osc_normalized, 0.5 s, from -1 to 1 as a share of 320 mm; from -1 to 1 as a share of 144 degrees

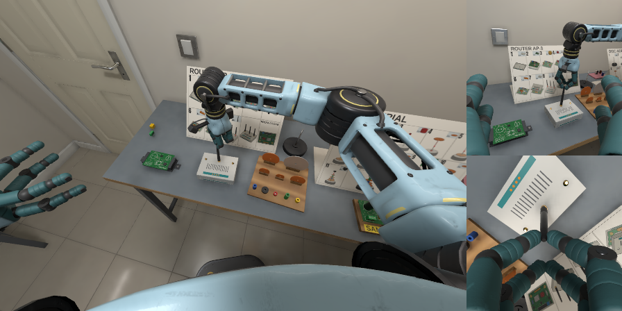R 514 -25 999, 3 -7 -100, 93 38 0, 3, tips 19 -10 131, 19 10 131, -19 8 131, -19 -5 131. L 339 303 1181, 71 -70 -7, -70 -71 7, 112, tips 19 66 131, 19 -66 131, -19 -66 131, -19 66 131. Base. Camera 124 -9 1457, 57 -8 -81, -14 -99 0

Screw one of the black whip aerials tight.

[-0.057, 0.017, -0.001, 0.000, 0.000, -0.428, 1.00, 0.000, 0.000, 0.000, 0.000, 0.000, 0.000, 0.000, 0.000, 0.000, 0.000, 0.000, 0.000, 0.000, 0.000, 0.000, 0.000, 0.000, 0.000, -1.00, 0.000, 0.000, 0.000, 0.000, 0.000, 0.000, 0.000, 0.000, 0.000, 0.000, 0.000, 0.000, 0.000, 0.000, 0.000]
